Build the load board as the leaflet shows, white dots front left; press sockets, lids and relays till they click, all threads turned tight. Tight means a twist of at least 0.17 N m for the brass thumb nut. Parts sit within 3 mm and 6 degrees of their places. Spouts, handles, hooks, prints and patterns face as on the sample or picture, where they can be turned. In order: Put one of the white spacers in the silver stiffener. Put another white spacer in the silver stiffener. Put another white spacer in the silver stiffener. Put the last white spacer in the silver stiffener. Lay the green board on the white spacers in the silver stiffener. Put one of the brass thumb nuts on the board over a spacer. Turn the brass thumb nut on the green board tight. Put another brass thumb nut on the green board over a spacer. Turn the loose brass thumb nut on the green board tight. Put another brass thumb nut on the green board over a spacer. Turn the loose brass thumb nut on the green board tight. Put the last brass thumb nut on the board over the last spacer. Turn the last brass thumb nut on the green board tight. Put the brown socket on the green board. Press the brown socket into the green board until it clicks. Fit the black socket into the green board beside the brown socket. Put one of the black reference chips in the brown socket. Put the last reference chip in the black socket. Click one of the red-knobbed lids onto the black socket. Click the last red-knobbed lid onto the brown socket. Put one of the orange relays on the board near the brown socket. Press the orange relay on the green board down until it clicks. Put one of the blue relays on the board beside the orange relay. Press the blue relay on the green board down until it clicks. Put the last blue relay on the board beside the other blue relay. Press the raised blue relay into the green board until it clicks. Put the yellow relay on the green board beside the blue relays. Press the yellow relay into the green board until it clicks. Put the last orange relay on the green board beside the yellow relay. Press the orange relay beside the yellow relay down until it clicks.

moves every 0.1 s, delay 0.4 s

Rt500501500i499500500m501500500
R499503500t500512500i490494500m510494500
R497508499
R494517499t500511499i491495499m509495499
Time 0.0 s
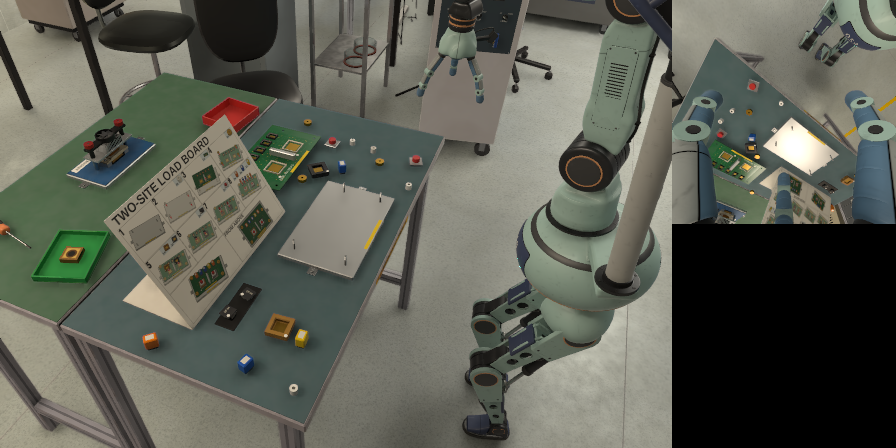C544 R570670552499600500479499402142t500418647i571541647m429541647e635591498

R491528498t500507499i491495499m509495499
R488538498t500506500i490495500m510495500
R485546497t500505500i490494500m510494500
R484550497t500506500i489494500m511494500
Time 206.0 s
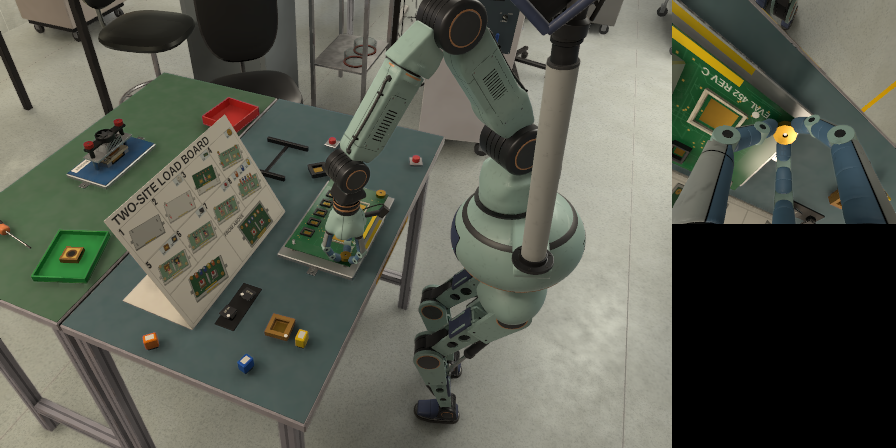C544 R504737473501600500457500410019t500484646i517508646m485508646e552607498

R499499499500557500500i472486480m527487482
R499499499500557500500
R499499500500557500500
R498499500500558500500
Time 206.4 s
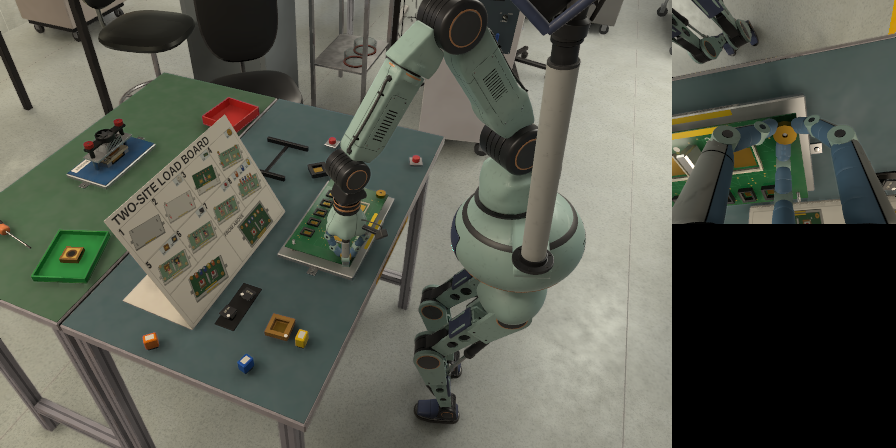C544 R505737473501600500403500475019t500483646i516508646m485508646e552607498

R498499500501559500500
R498499500501558500500
R498499500500558501500
R499499501500558501500
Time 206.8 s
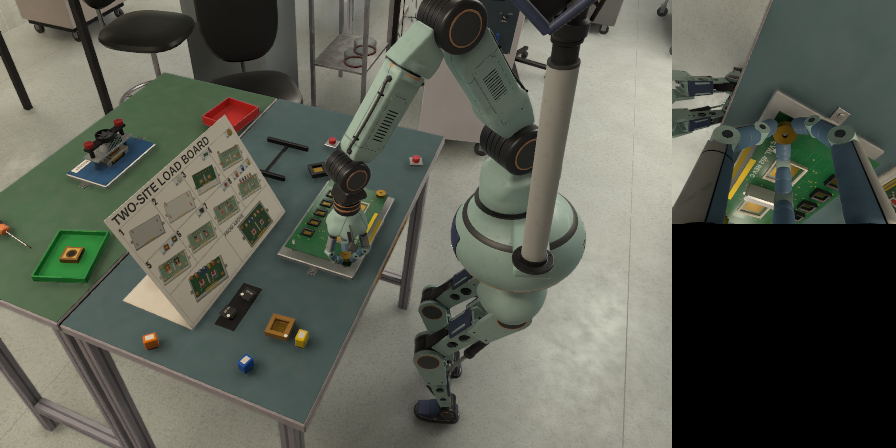C544 R505738472501600499419501558019t500483646i516508646m485508646e552607498

R499499501500557500500t500517491i478488487m522491488
R499499501500557500500t500506498i492496497m508497497
R499499501501550500500t500499500i501500500m499500500
R499499501501510500500t500497500i503502500m498501500
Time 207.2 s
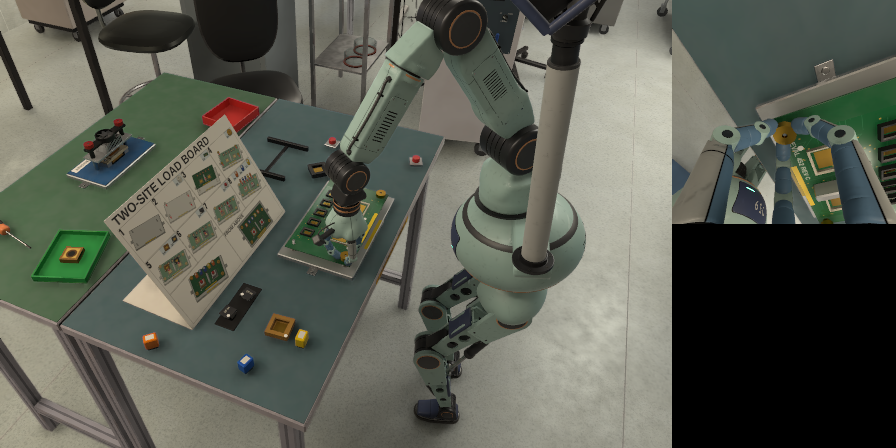C544 R505738472500600500504500600019t500483646i516509646m484508646e552607498

R499500501500466500500t500496499i504503499m496502499
R500500501499446500500t500494500i505503500m497504500
R500500500499443500500t500495500i503502501m497504500
R500500500500443500500i501501501m498502500
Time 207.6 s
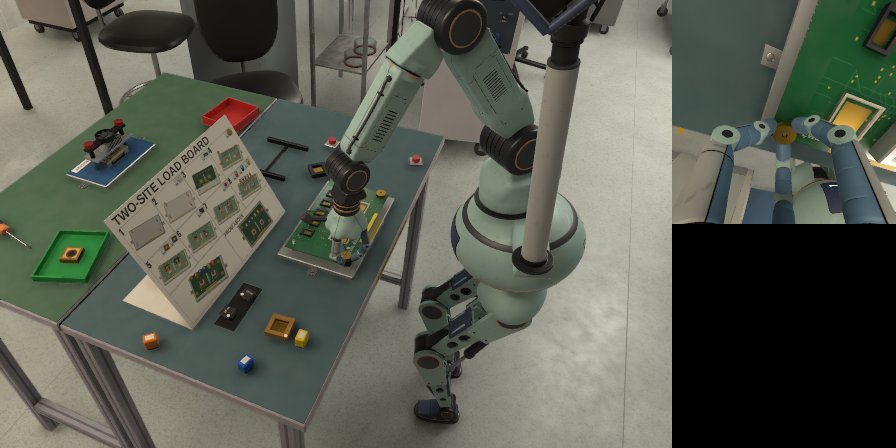C544 R504737472501600500562500579023t500481647i517509646m482508647e552607498

R500500500500442500500m499501500
R500500500500442500500
R500500500500443500500
R500500500499443500500
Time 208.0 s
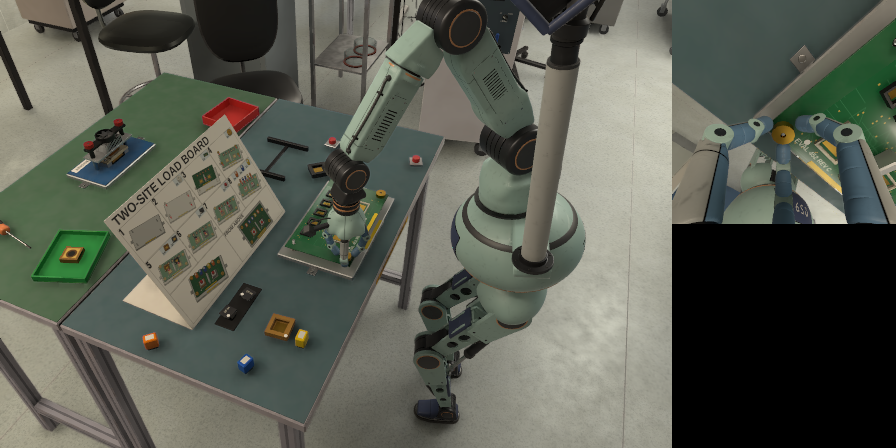C544 R504737472501600499487501599033t500476646i522512646m479512646e552607498

R500500500499443500500
R500500500500442500500
R500500500500442500500
R500500500500442500500
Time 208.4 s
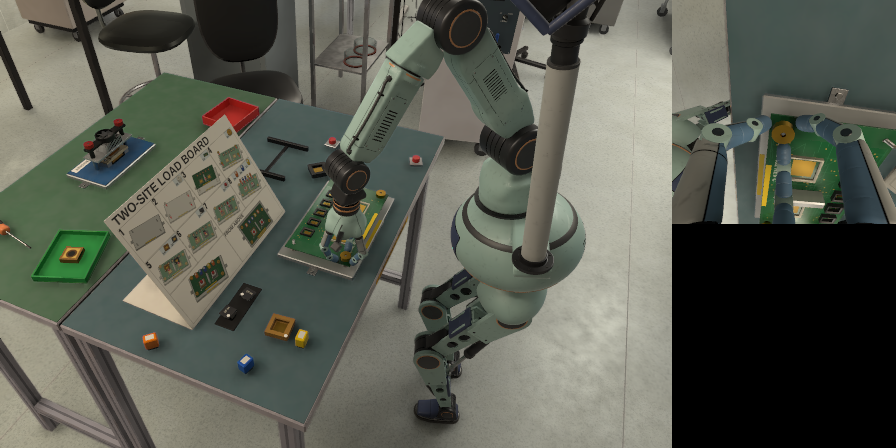C544 R504737472500600500416500554034t500475646i521512647m478512646e552607498

R500500500500443500500
R500500500500442500500
R500500500500442500500
R500500500500443500500
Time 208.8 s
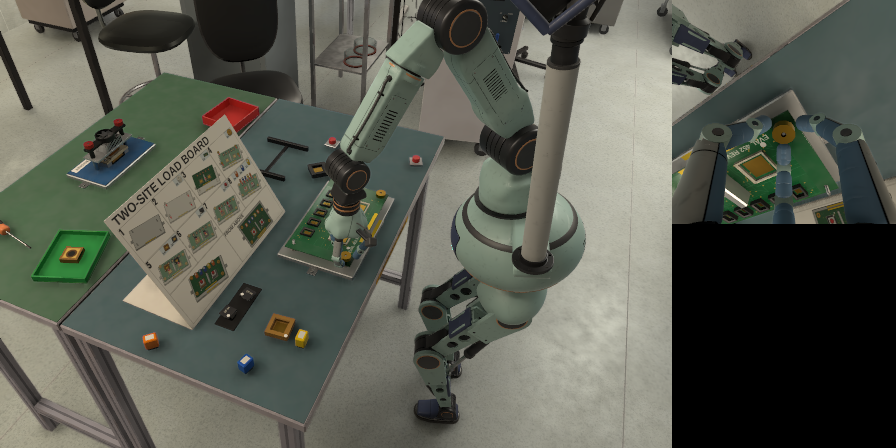C544 R504737472500600500409500459034t500475646i521512647m478512646e552607498

R500500500500442500500
R500500500500442500500
R500500500500442500500
R500500500500442500500
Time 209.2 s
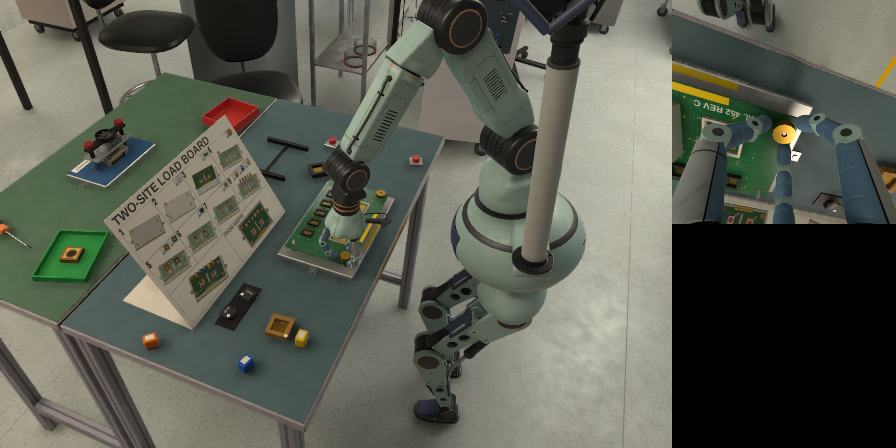C544 R504737472500600500463500407034t500475646i521512647m478512646e552607498

R500500500500442500500
R500500500500443500500
R500500500500443500500t500505500i496498500m504498500
R500500500500442500500
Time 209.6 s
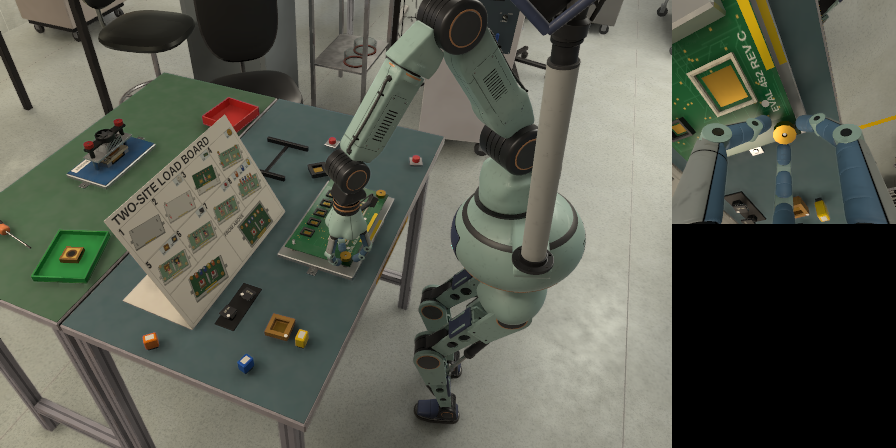C544 R504737472500600500548499412034t500475646i521512647m478512646e552607498

R500500500500446500500i495498500
R500500500500467500500t500505500i495498500m504498500
R500500500500488500500i496498500m500500501
Rt500505500i500499500
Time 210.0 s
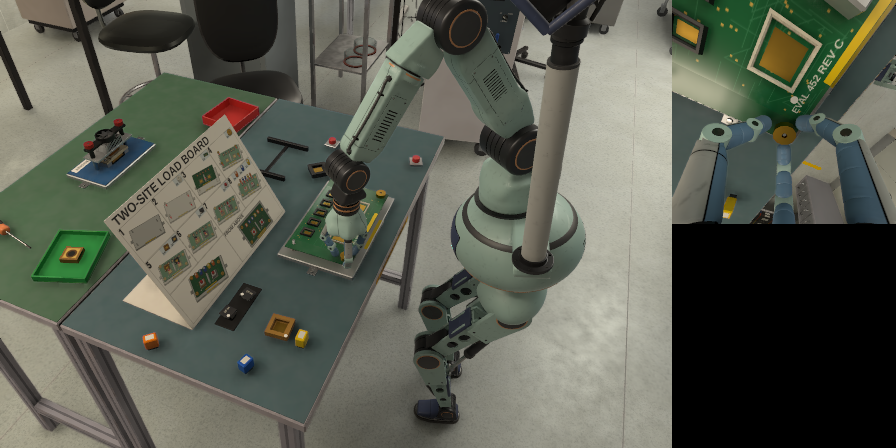C544 R504737473501600500598499481030t500477646i520511647m480512646e552607498

Rt500507496i490493494m511494494
R500500500500505500500t500514492i480488488m521488488
R501500500500525500500t500513493i482489489m519489489
R500500500500547500500t500515492i480488488m520488488
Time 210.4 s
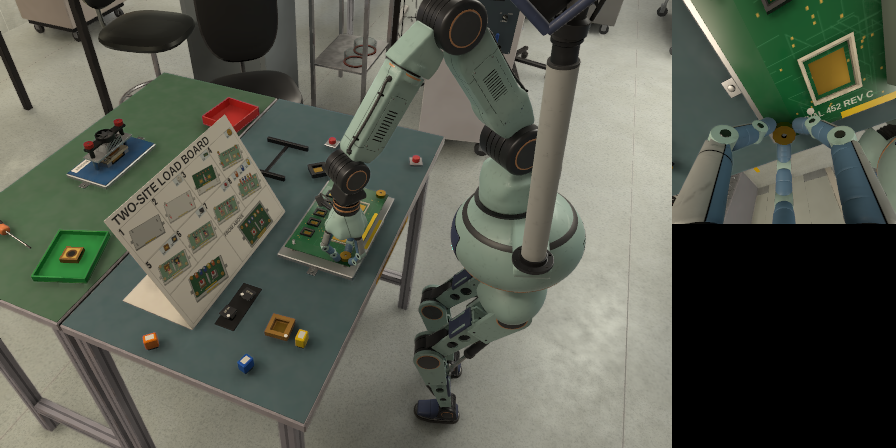C544 R504737473500600500598500522024t500481647i516510647m481511647e552607498

R500500500500557500500t500516491i479487486m520487487
R500499500500558500500t500518490i476486484m523486485
R500499500500558500500t500520489i474485482m525484483
R500499500500559500500t500521488i473484481m526484482
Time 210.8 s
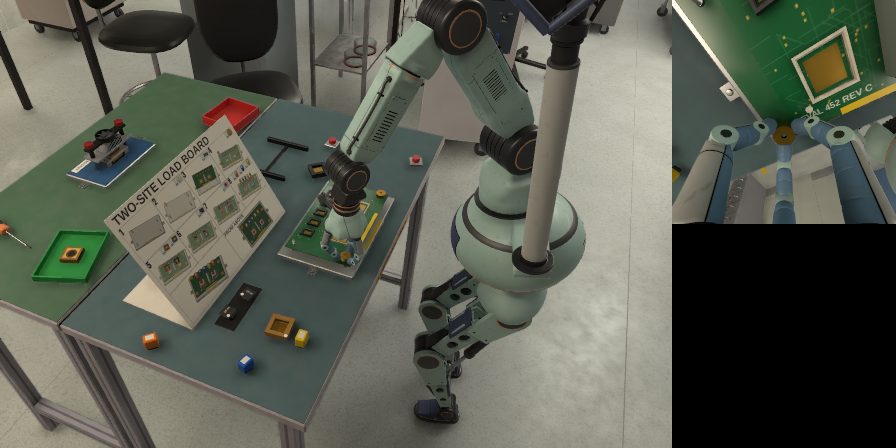C544 R504738473501600500600499495020t500482646i515509646m484510646e552607498

R499499500500558500500
R499499501501558500500m525483482
R499499501501558500500
R499499500500558500500
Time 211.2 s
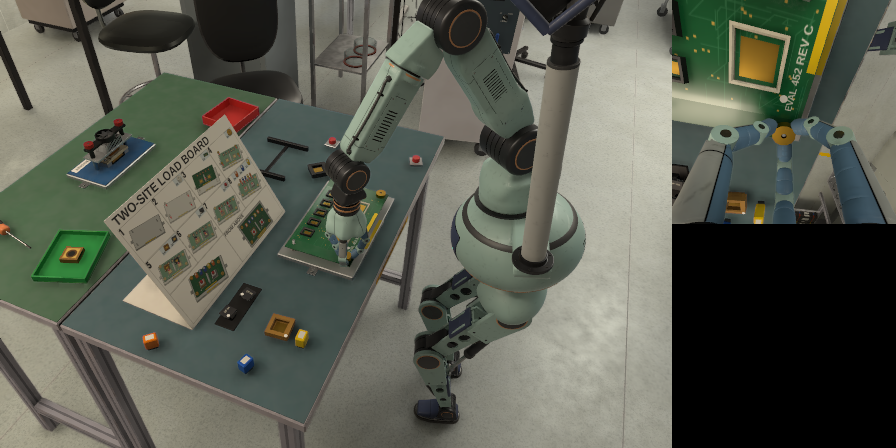C544 R505738472501600500560499420019t500483646i514509646m484510646e552607498

R499499501500559500500
R499499501500559500500
R500499501500559500500
R500499501501559500500
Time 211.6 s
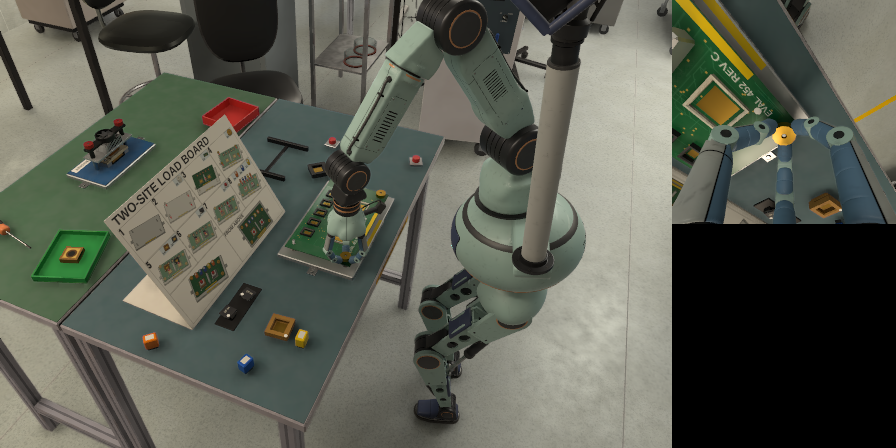C544 R505738472501600500475500403019t500483645i514509646m485510646e552607498

R499499501501559500500
R500499501500558500500
R500499501500558500500
R500499501500558500500
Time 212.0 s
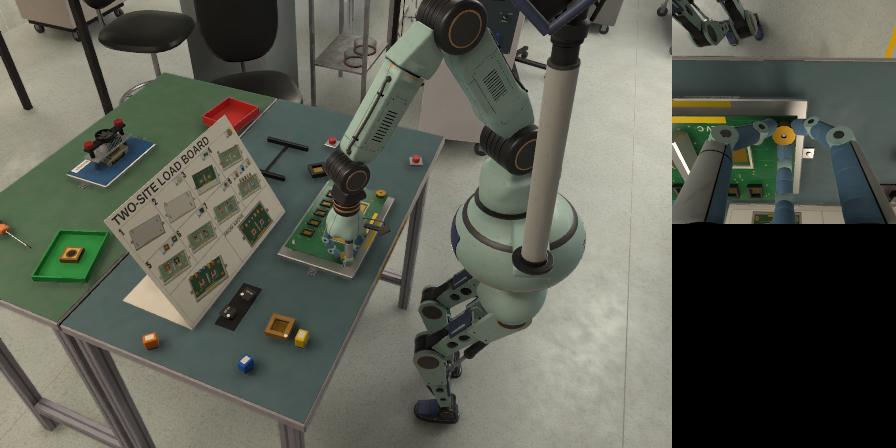C544 R505738472501600499409500459019t500483645i515509646m485510646e552607498

R500499501501558500500
R500499501501559500500
R500499501500558500500
R500499501500558500500
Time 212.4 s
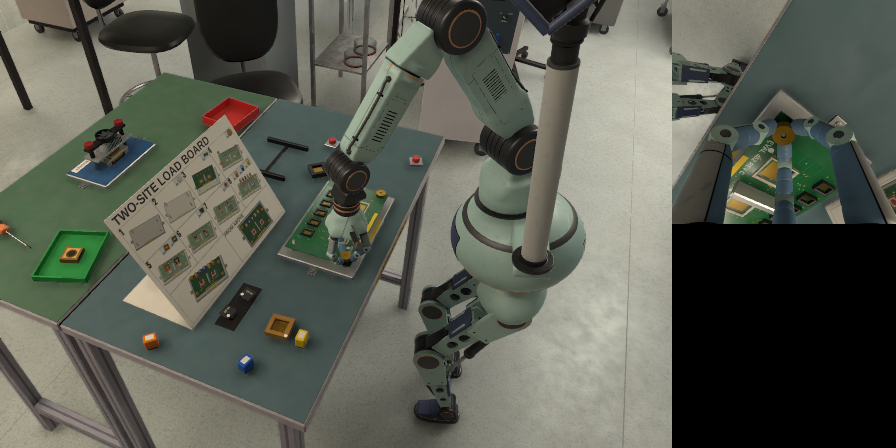C544 R504738472501600499410501544019t500483646i514509646m485509646e552607498

R501499501500558500500
R501499500501558500500t500522488i475484482m525483482
R500499500501559500500
R500499500500554500500
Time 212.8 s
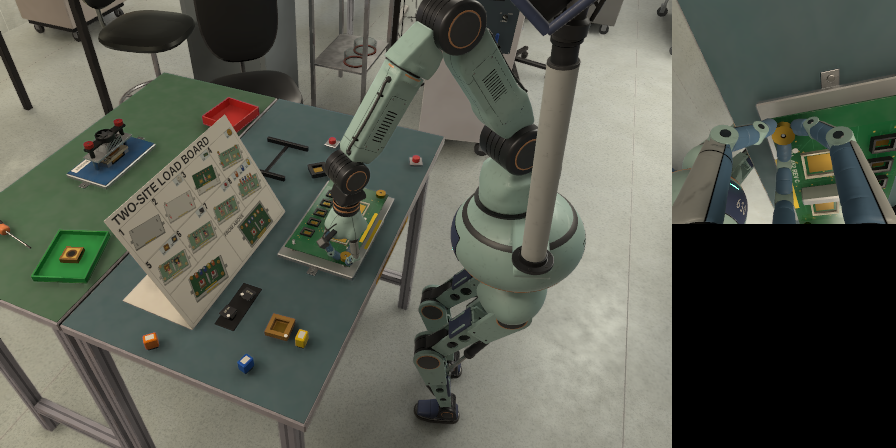C544 R504738472501600499479501598019t500482646i514509646m484509646e551607498

R500499500500533500500
R500499500500512500500
hold
hold
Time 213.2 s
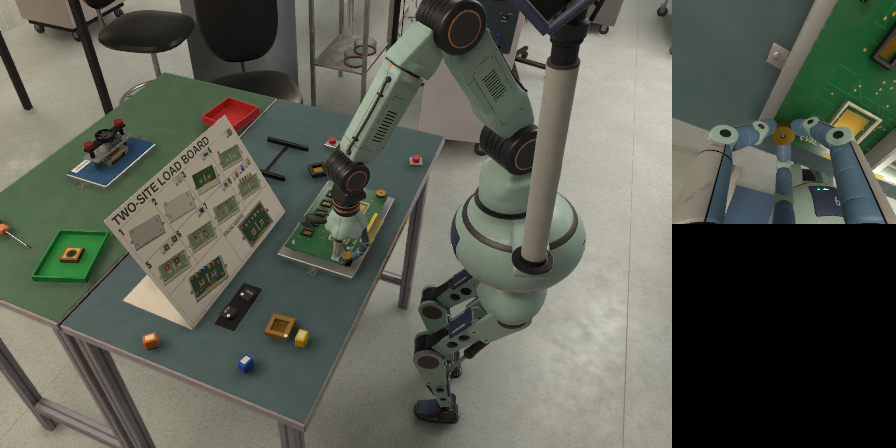C544 R504738473501600500562500579019t500482646i514509646m484509646e551607498

hold
hold
Ri475483482
hold
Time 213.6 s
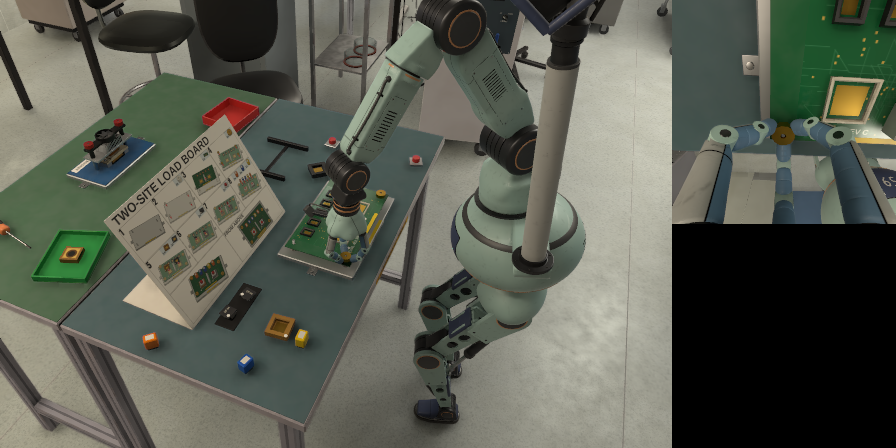C544 R504738473501600500576500565019t500482646i514509646m484509646e552607498

R500498500
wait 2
Rt500512494i487490492m513491492
Rt500501500i499500500m501500500
Rt500498500i502501500m498501500
Rt500496500i503502500m497502500
Ri503501499
hold
Rt500498500i503501500m499501500
Ri503501500m499501500
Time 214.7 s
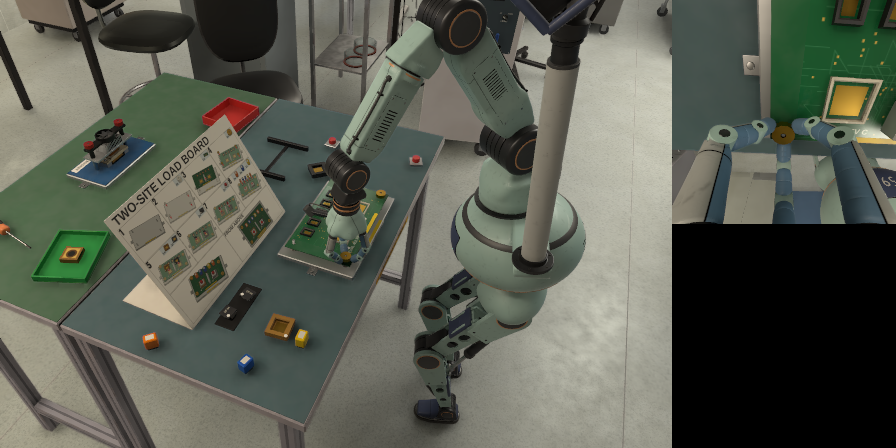C544 R504737473500600500576500565026t500479646i517511646m481511646e552607498

R500500500500487500500t500498501i503501501
R500500500500463500500m499501501
R500500500500447500500
R500500500500442500500
R500500500500442500500
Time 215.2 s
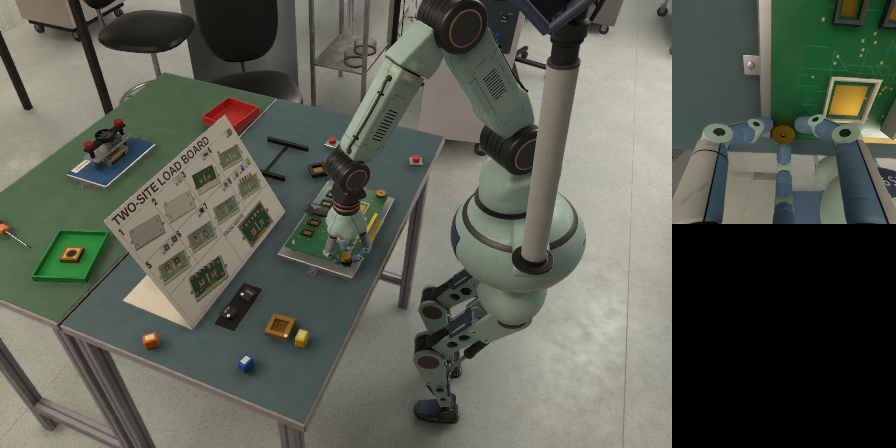C544 R504737473501600500571500571031t500476646i520512646m480512646e552607498

R500500500499441500500
R500500500499442500500
R500500500500442500500
R500500500500441500500
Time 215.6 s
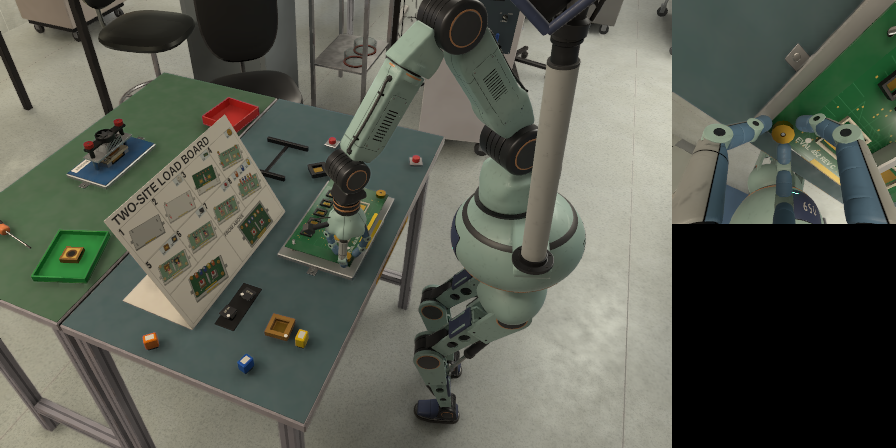C544 R504737473500600500494500600033t500475647i521512647m479512647e552607498

R500500500500441500500
R500499500500442500500
R500499500500442500500
R500500500500441500500t500506500i496498500m505497500
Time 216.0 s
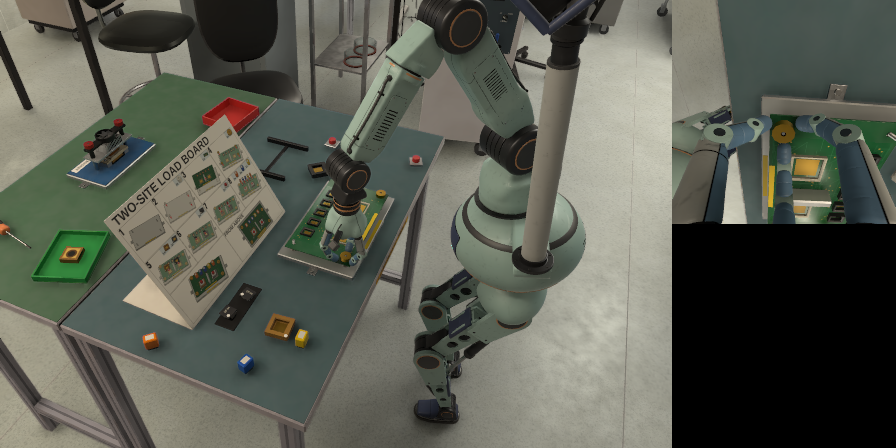C544 R504737473500600500418500558033t500475647i521512647m479512647e552607498

R500500500500441500500
R500500500500454500500t500506500i495497500m505497500
R500500500500479500500t500506500i495497500m505497500
Rt500502499i499499499m502499499
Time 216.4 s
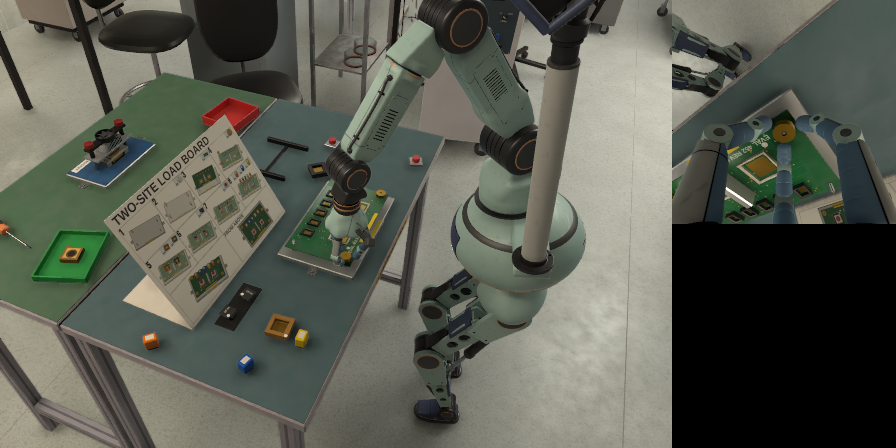C544 R504737473500600500404500473031t500477647i521512647m479512647e552607498

Rt500509495i489493494m512493493
Rt500518490i479487486m523487485
Rt500524486i472483480m529483479
Rt500523487m528484480
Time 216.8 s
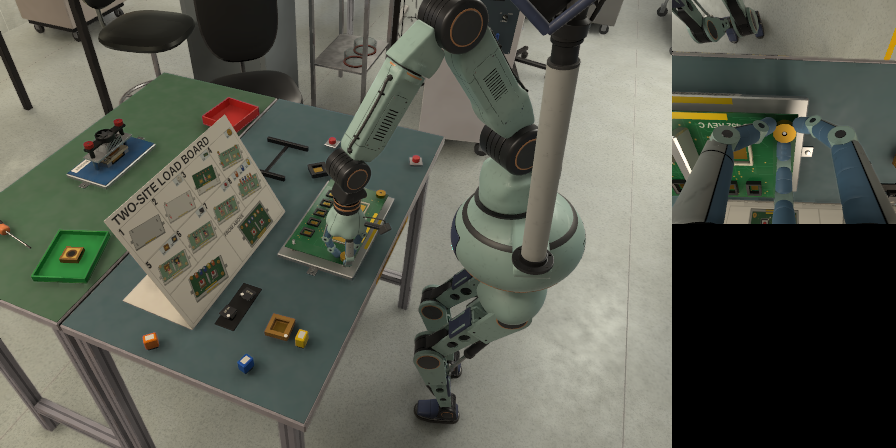C544 R504737473500600500423500437023t500482648i517510647m483510648e552607498

R500499500500513500500
R500499500500536500500
R500499500500553500500
R500499500500558500500
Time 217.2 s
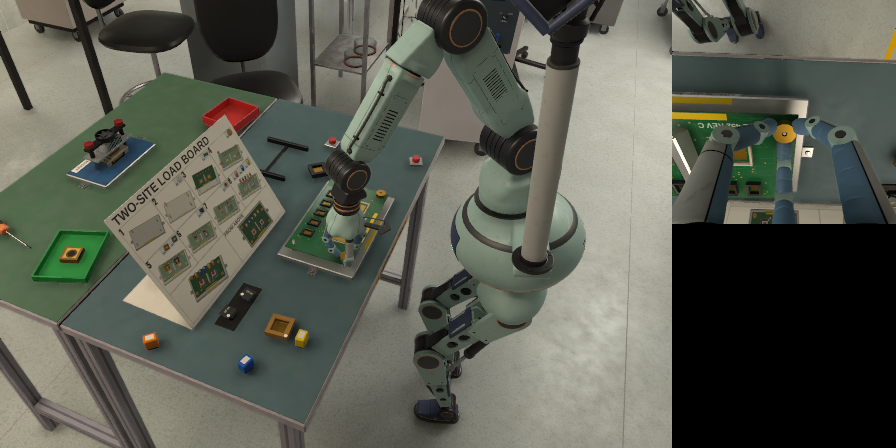C544 R504737473500600500422500437019t500483646i515510646m485509646e552607498

R500499500500559500500
R500499500500558500500
R499499500500558500500
R499499500500559500500
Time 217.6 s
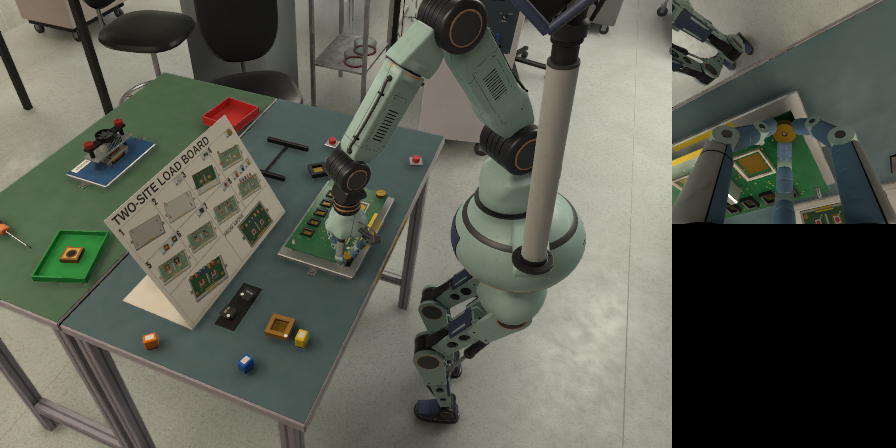C544 R504737473500600500400500501019t500483646i516509646m486509646e552607498

R499499500500559500500
R499499500500558500500m526483481
R498499500501558501500
R498499500501559501500i471487481m524483482
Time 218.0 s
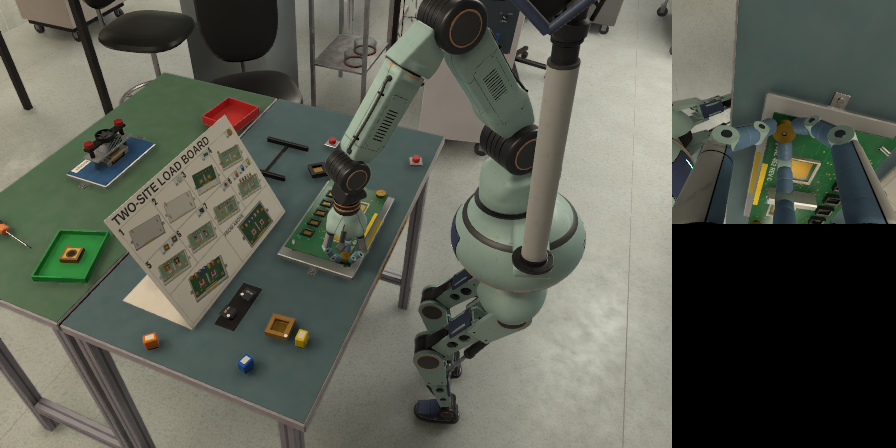C544 R505737473501600500438501579019t500483646i516508646m486509646e552607498

R498499500500559500500
R497499501500559500500i469490481m522482482
R497499502500545500500
R500499502500522500500i469496482m521476481
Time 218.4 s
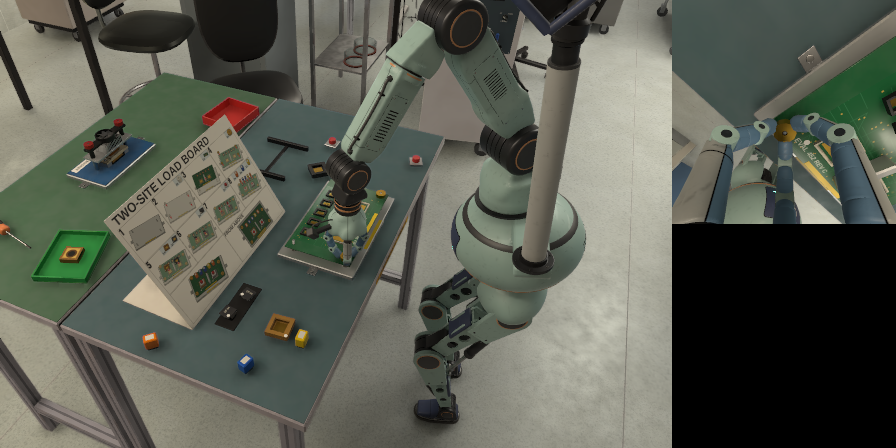C544 R505737472501600500522500598019t500483646i519505646m488509646e552607498

Ri470499484m520473481
Ri470501484m519471481
Ri469502484
Rm518470480
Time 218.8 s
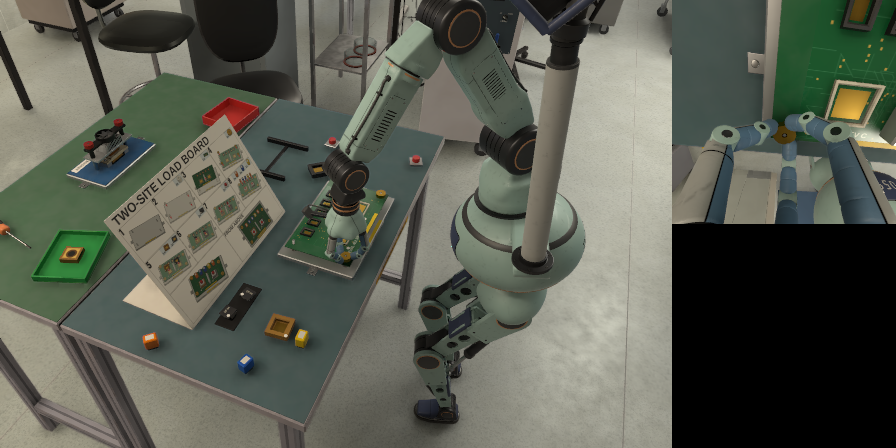C544 R504737472501600499575500566018t500484646i517500644m489515646e552607498

Rt501522487i468503483m518469480
Rt501522487i468504483m518468480
Rt501522488i468505484m517468480
Rt501522487i468506483m517467479
Rt501513494i481501492m513481490
R501499500t500501499i499499499m502499499
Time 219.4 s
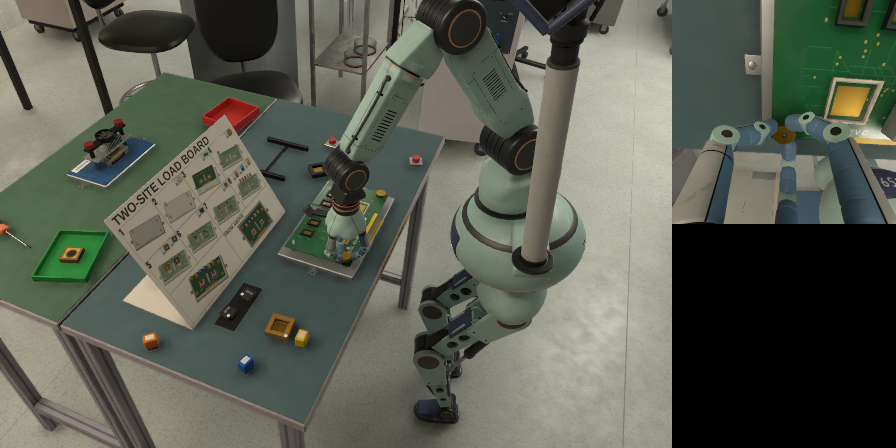C544 R504737472501600499575500566018t500484646i517501645m488514646e552607498

Rt500498500i502500500m500502500
Rt500496500i503502500m498502500
Rt500491500i507507500m491503500
Rt500490500i508509501m489501500
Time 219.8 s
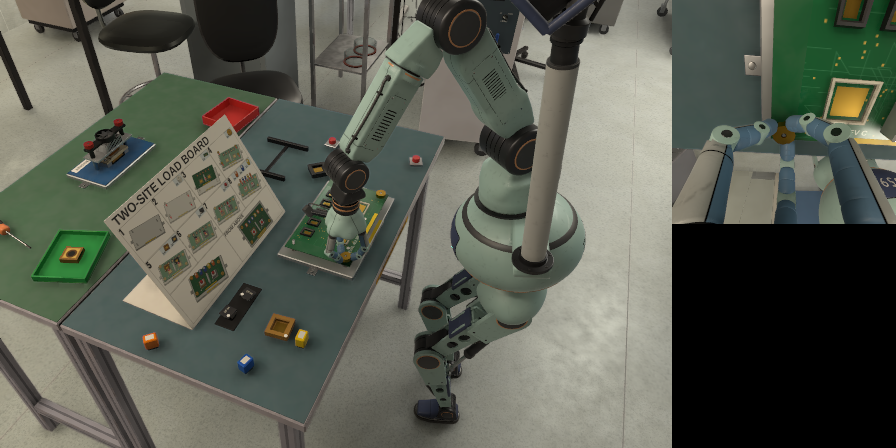C544 R504737472501600499575500566019t500483646i517501645m487514646e552607498

Rt500493500i505510501m491500500
Ri502507501m495498500
hold
hold
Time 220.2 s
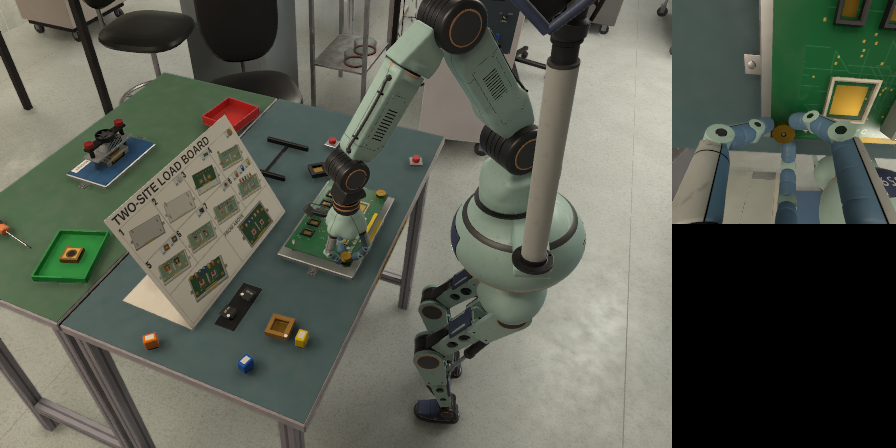C544 R504737473501600499576500566034t500474646i523506645m481516646e552607498

R500499500
Ri500501500
hold
hold
hold
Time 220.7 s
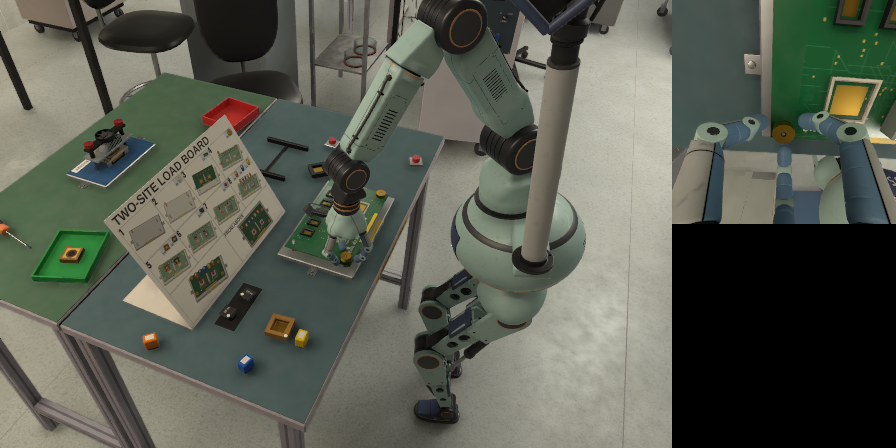C544 R504737472501600499576500566041t500471646i525513646m476514646e552607498

hold
R500501500
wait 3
R500500501500496500500
R500500500500491500500
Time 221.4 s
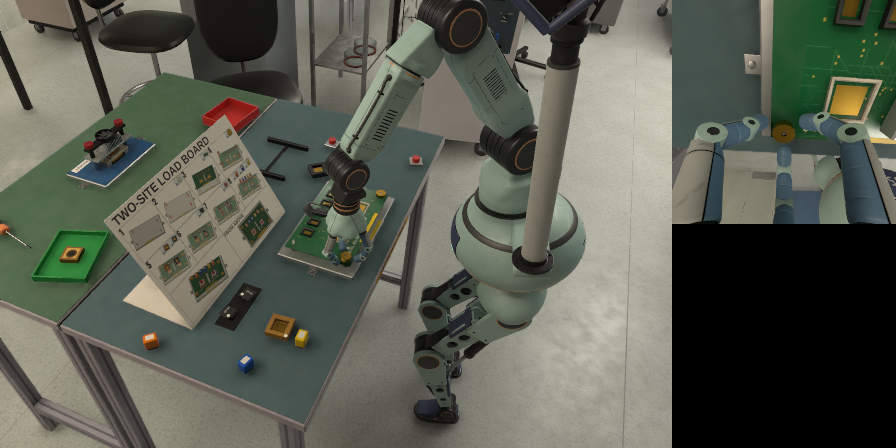C544 R504737472501600499575500566041t500471646i525514646m476514646e552607498

R500500500500482500500
R500500500500473500500
R500500500500465500500
R500500500500460500500
R500500500500457500500
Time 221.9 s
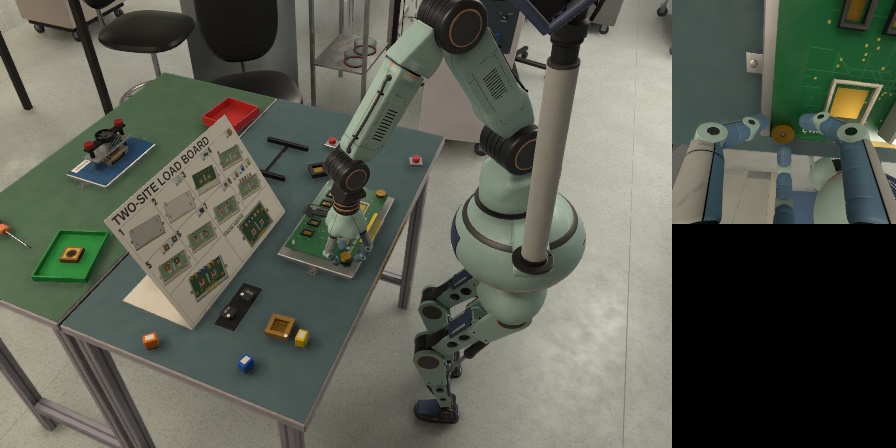C544 R504737473501600499568500573041t500471646i525514646m476514646e552607498

R500500500500457500500
R500500500500456500500
R500501500499456500500
R500501500499457500500
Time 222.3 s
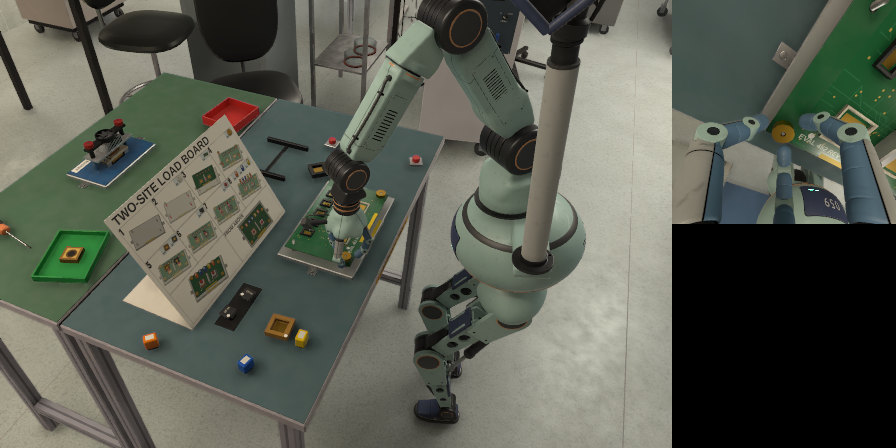C544 R504737473501600500520500598041t500471646i525514646m476514646e552607498

R500500500500457500500
R500500500500456500500
R500500500500456500500
R500500500500457500500
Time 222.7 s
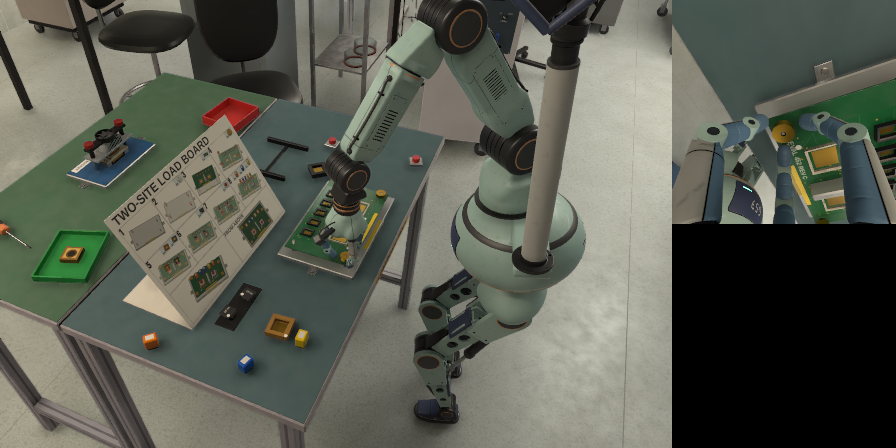C544 R504737473500600500447501585041t500471646i525514646m476514646e552607498

R500500500500457500500
R500500500500462500500
R500500500500469500500
R500500500500478500500
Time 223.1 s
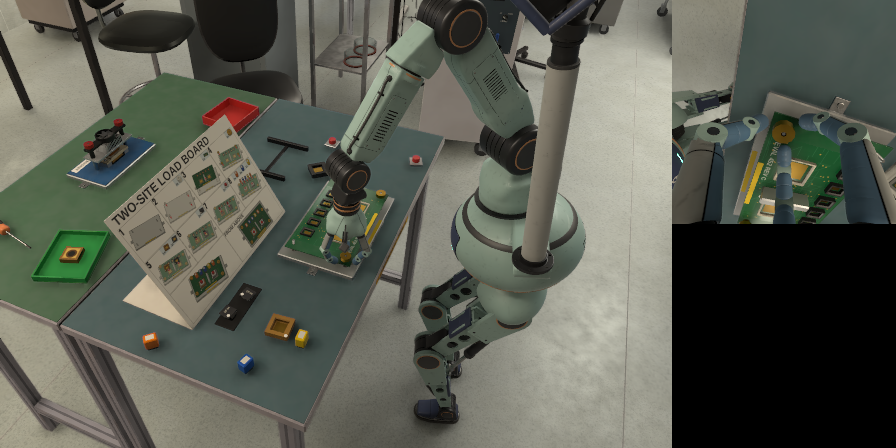C544 R504737473500600500409500542041t500471646i525514646m476514646e552607498

R500500500500487500500t500504500i496498500m504498500
hold
R500500500500499500500t500504500m504498500
Rt500504500i496498500m504497500
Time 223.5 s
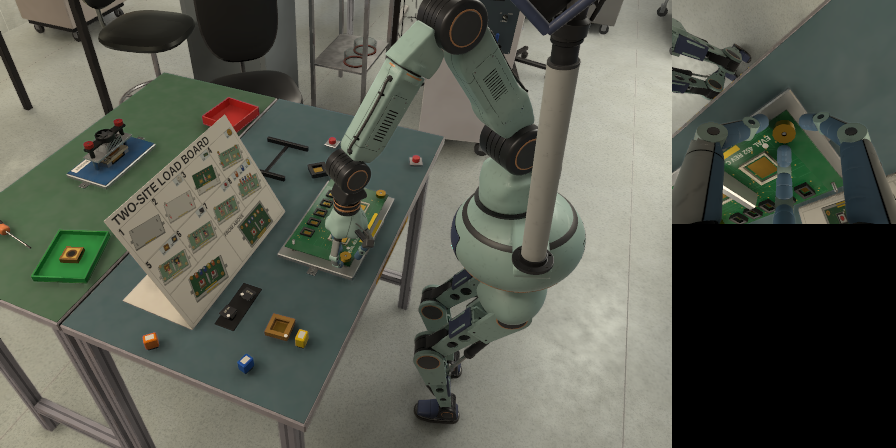C544 R504737473500600500401500487041t500471646i525514646m476514646e552607498

Rt500504500
Rt500504500i496498500m504497500
Rt500504500i496498500m504498500
Rt500504500m504498500
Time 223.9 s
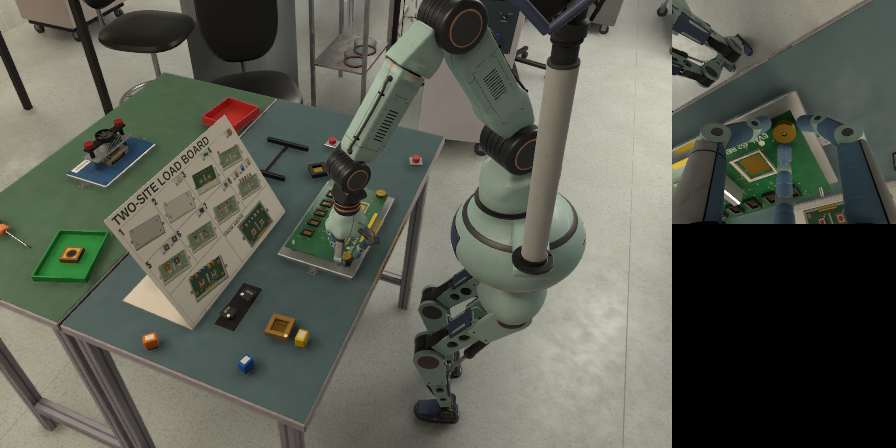C544 R504737473500600500402500482033t500475646i521512646m479512646e552607498

Rt500499500i501500500m504498500
Rt500504499i494497498m505497498
Rt500514493i481489489m518490489
Rt500520490i475486484m523486484
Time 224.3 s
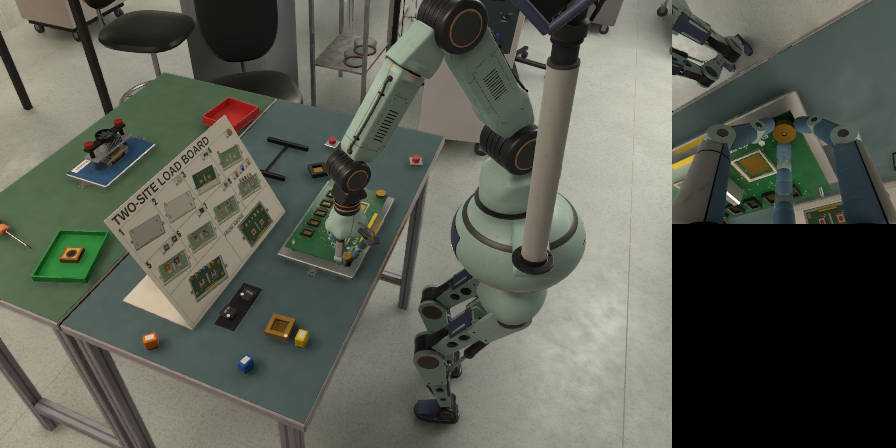C544 R504737473500600500402500482024t500480646i518510647m484510647e552607498

Ri476486485
hold
Ri478486486
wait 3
R500500500500508500500
R500500500500517500500
R500499500500520500500
R501499500500521500500t500519490i476487485m521485485
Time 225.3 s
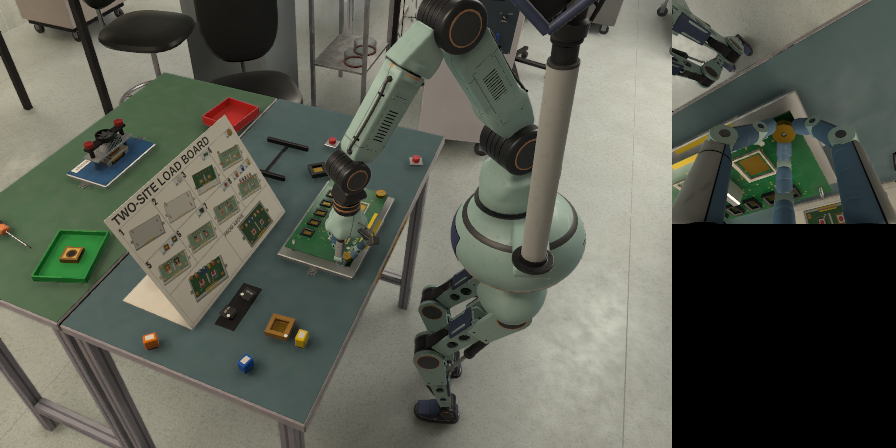C544 R504738473500600500402500482020t500482646i516509646m486508646e552607498

R501500499500521500500i475488485m520483485
R500500499500521500500t500521488i471488482m522480482
R500499499500520500500t500524486i468487479m524477479
R500499499500520500500t500525485i466488477m524475477
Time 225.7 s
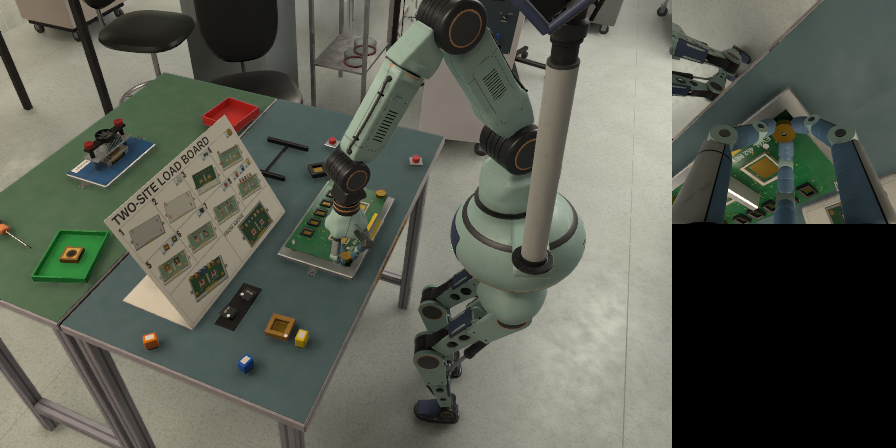C544 R504738473500600500401500511019t500482646i518507646m488511645e552607498

R500499499500515501500i466490477m522473478
R499499499500510501500i465491477m520471478
R500500500500500500500i464493477m518469478
hold
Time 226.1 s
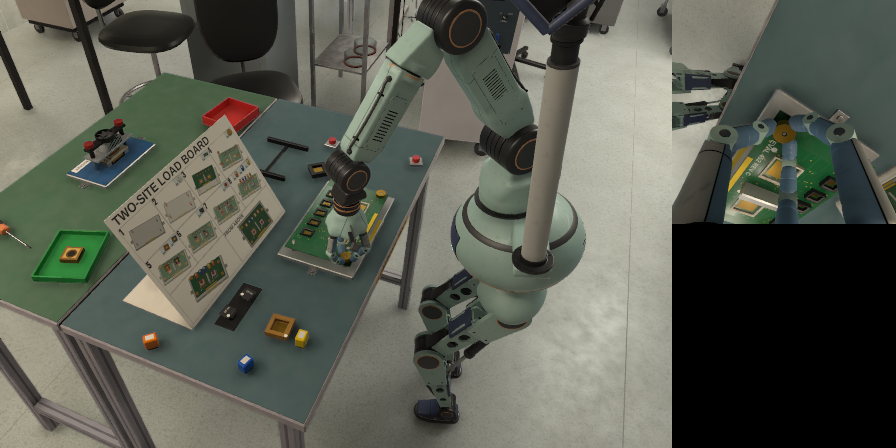C544 R505738473501600500408501540020t500482645i519504645m492514645e552607498

Ri467495480m519467477
Rt501526485i468496481m520466476
hold
R500500501500500500500t501525485i469497481m519465476
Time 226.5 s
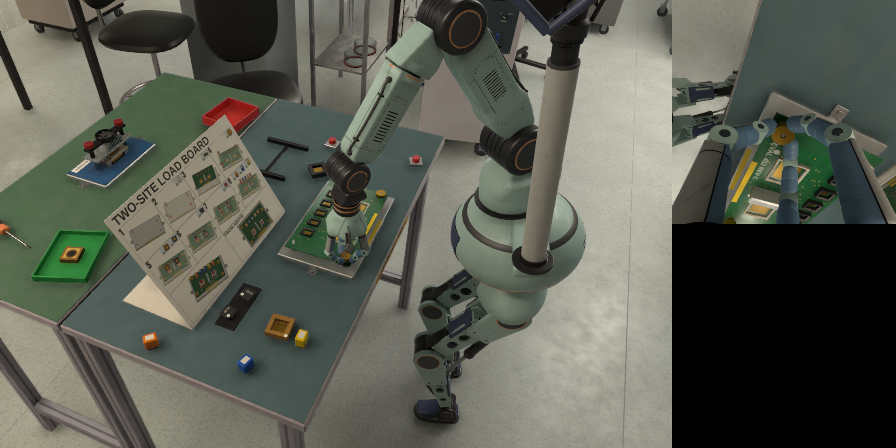C544 R504738472500600500410500544018t500482646i515503644m490515645e552607498

hold
Rt501526485i470497482m519464475
hold
Rt501526484i472497483m520464474
R503500502t501514493i487496493m514480488
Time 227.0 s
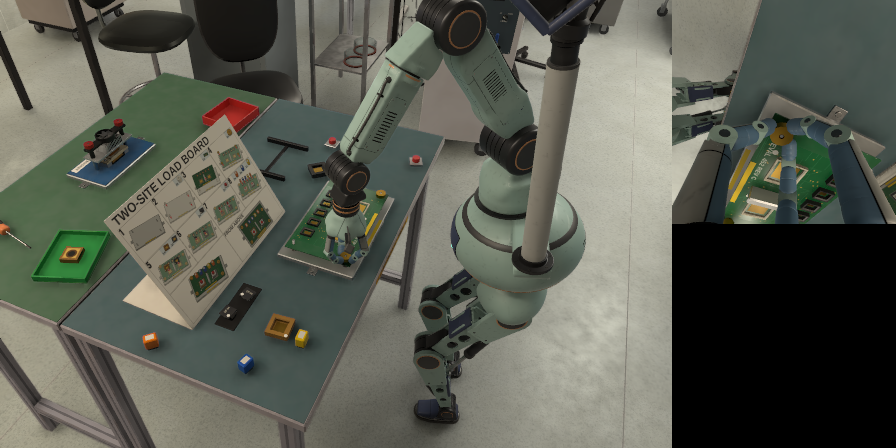C544 R504738472500600500410500544017t500481646i512505644m489513645e551607498

R504500503t500501500i500499500m501500500
R504500504t500498500i502500500m499501500
Rt500496500i503502500m496501500
R503501502500499499500t500492500i507505500m489502500
Rt500491500i507507500m488502500
Rt500496500i508507501m490500501
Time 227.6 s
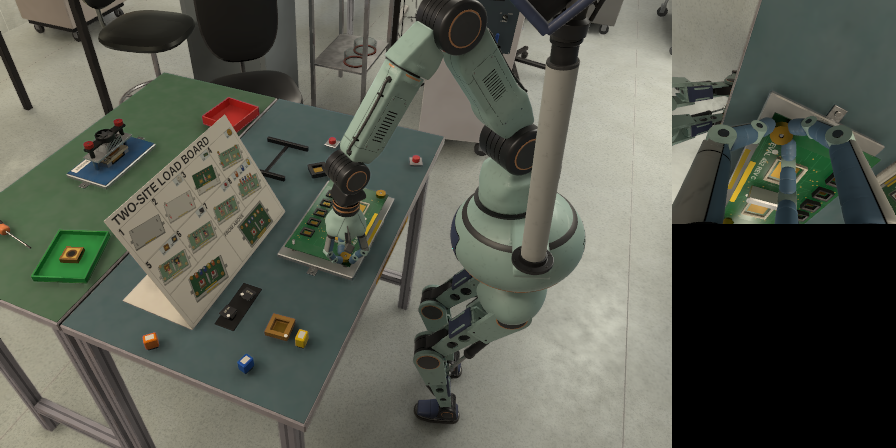C544 R504737472500600500410500544022t500479646i516506645m489515646e552607498

Ri504504501m495499501
hold
R499499500m500499500
hold
